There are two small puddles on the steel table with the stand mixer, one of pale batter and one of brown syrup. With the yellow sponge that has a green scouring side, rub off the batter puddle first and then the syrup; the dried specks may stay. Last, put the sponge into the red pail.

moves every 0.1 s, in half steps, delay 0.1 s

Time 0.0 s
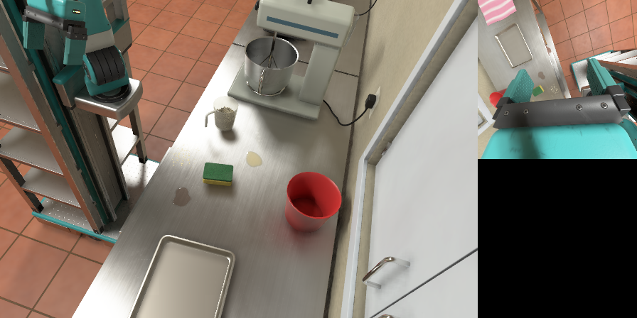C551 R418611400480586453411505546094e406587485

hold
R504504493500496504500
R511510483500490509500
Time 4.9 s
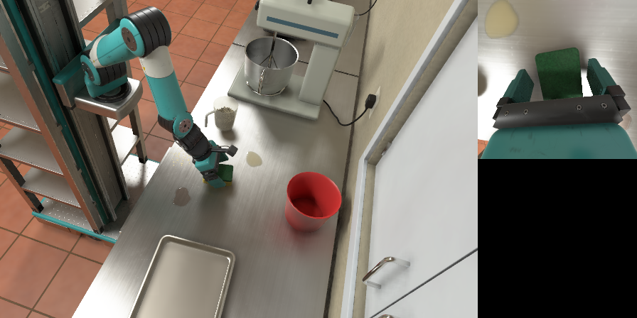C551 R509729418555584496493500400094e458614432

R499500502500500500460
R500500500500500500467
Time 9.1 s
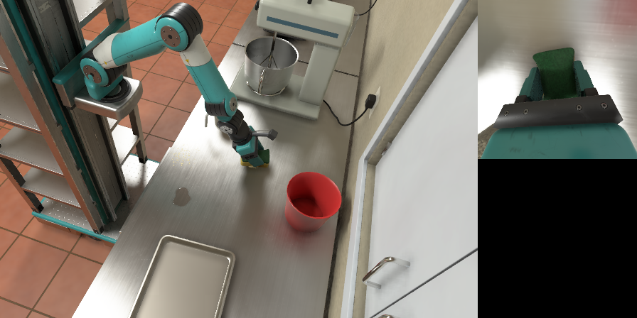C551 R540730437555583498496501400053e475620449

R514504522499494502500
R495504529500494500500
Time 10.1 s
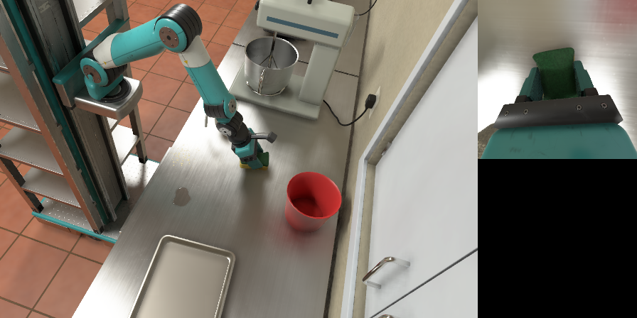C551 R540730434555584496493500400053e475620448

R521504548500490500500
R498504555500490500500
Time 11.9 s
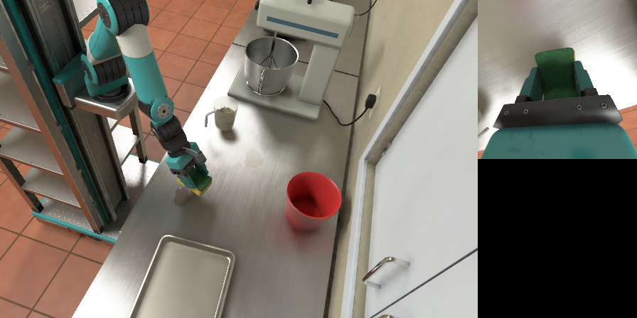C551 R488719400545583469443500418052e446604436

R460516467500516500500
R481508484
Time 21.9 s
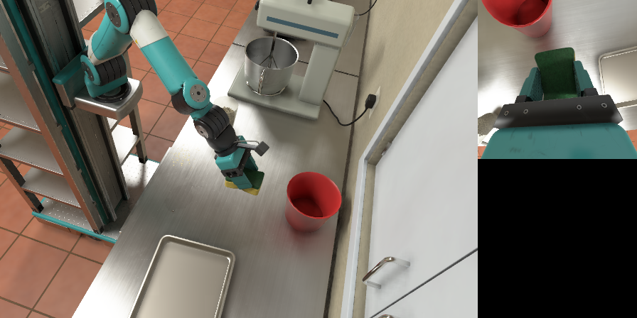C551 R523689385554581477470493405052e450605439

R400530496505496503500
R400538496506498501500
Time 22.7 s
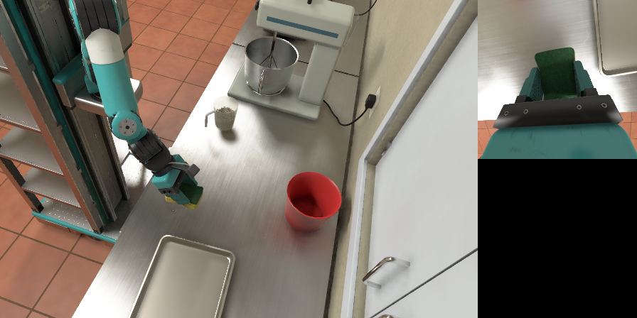C551 R483711384553583484472499404052e433604428

R467556499
R480538499
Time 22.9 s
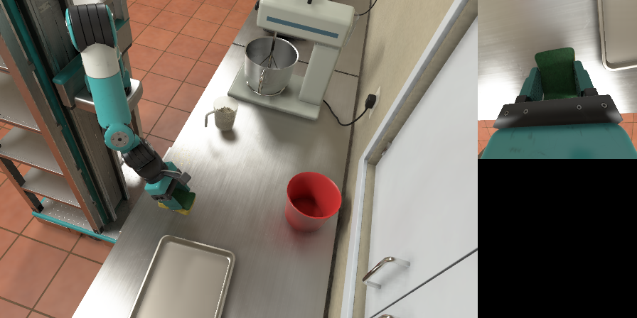C551 R478719383553583485472500404052e432608422

R491518500
hold
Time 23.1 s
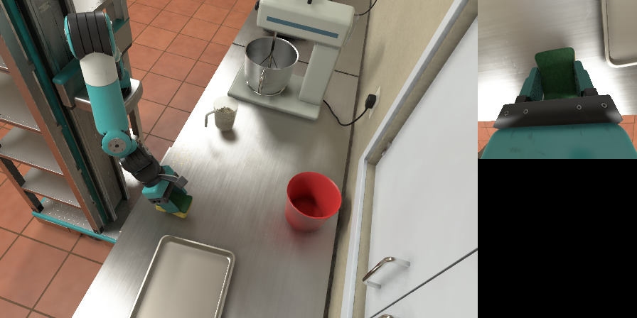C551 R476722383553583485472500404052e431611419

hold
hold
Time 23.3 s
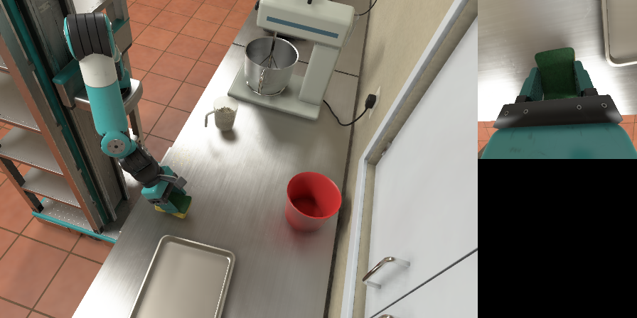C551 R476722383553583484472500404052e431611419

R500516500
R500530500
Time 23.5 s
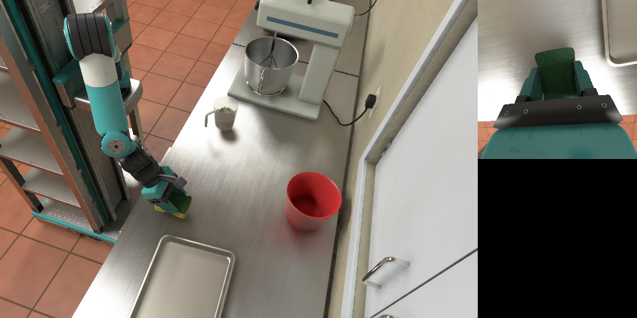C551 R476722383553583484472500404052e431611419

R500536500
R500530500
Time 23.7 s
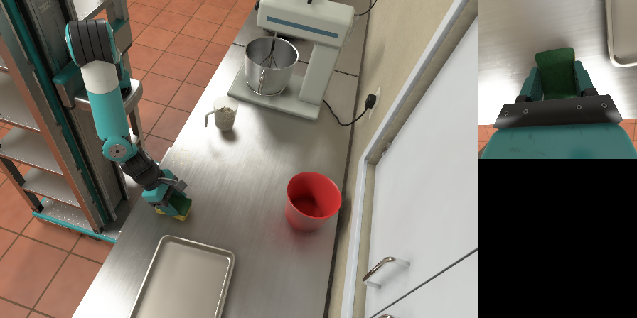C551 R476726383553583485472500404052e432614416

R504518497
R503510499
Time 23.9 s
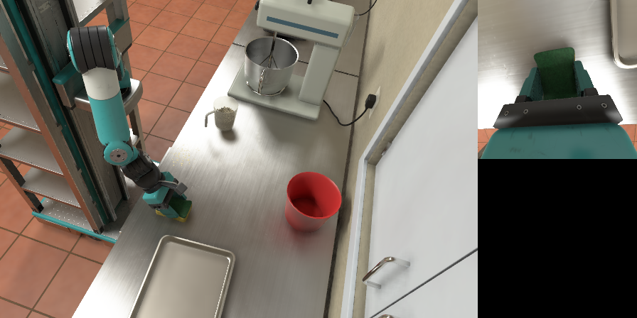C551 R476729383553583484472500404053e433616414

R505508503
R505506504
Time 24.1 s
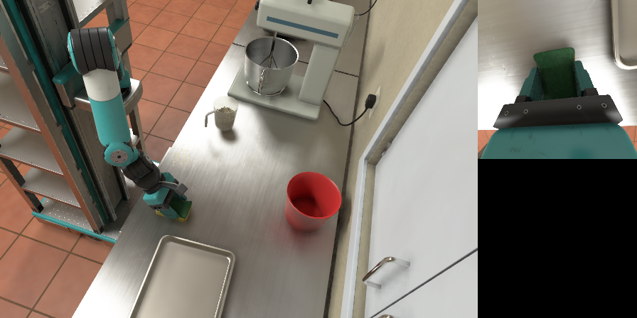C551 R477730383553583484472500404053e433617414

R498504508
R489504508
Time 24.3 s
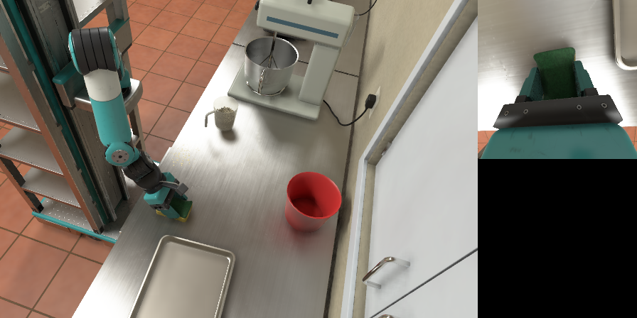C551 R477730384553583484472500404053e433617414

R482504505502502501500
R481504497502504501500
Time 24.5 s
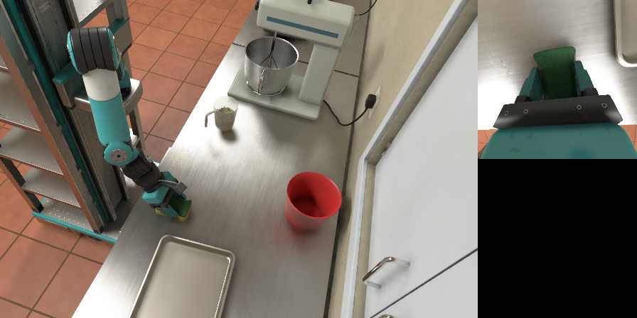C551 R476730384553583484472500404053e433617414

R493504488
R507504481
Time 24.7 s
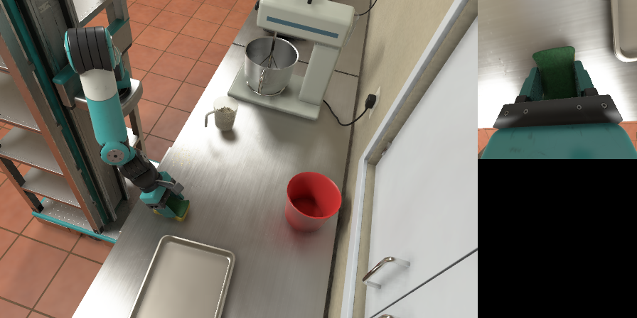C551 R474730384553583484471500404053e432616414

R522502482499498502500
R533502492499496502500
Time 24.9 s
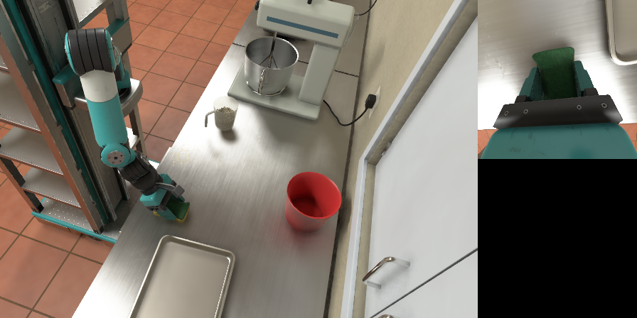C551 R475730381553583484471500404053e432617413

R529504514500494500500
R515504534500492500500
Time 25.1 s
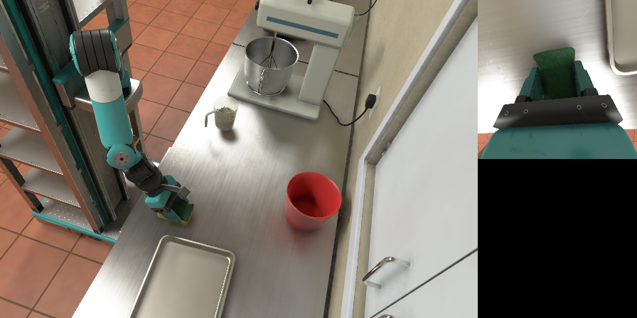C551 R479730381553584484472500404053e434618413

R493504541
R474504534502500501500
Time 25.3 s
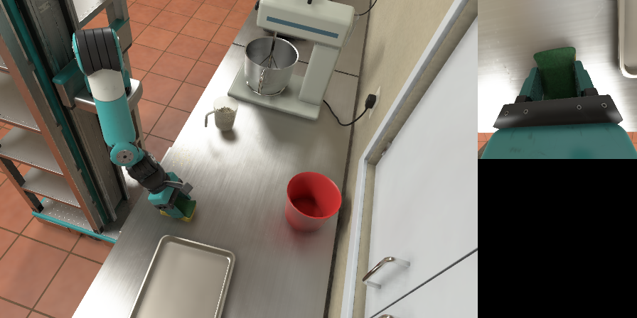C551 R480730385553583486475499403053e435617414

R463502507502508501500
R463504480502512501500
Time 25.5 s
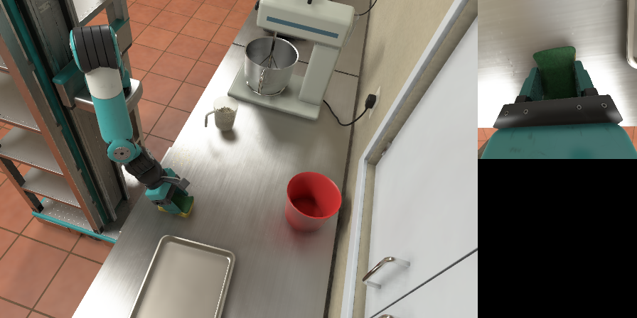C551 R476730388553583485474500403053e434616415

R478504458502510501500
R499502453500506500500
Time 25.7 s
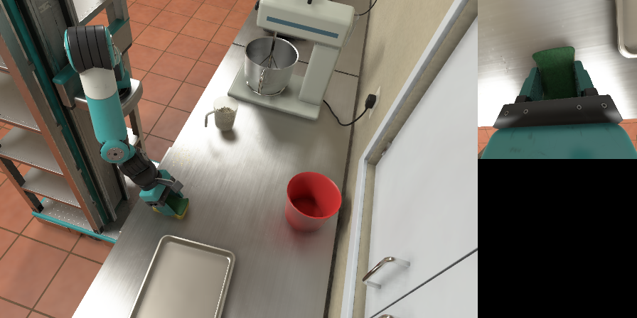C551 R473730385553583483470500405053e432616414

R518492464500502500500
R531476482499496502500
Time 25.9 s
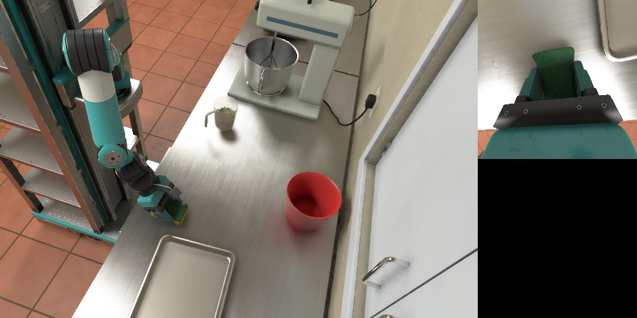C551 R473729380553583483468500405053e431617413

R545450495
R553428501498496499500
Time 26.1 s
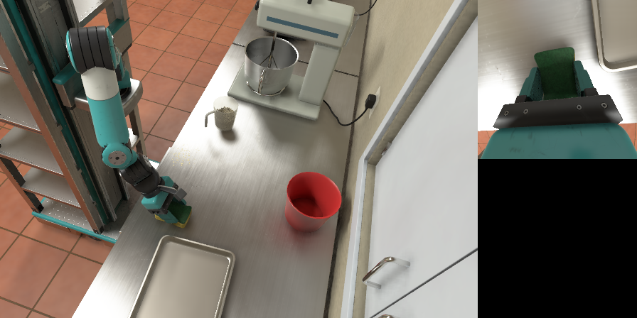C551 R478726378552584483470500405052e432616414

R564424507498496499500
R574428507496496498500
